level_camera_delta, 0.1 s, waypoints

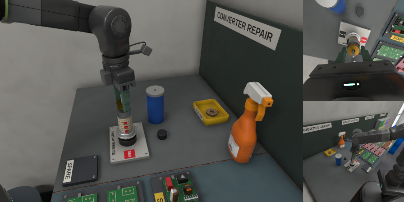R -98 335 489, 0 100 0, 52 0 -85, 46. Base. Camera 1434, -2 56 83, 100 4 0

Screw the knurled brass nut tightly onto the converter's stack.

R499500499500501500460
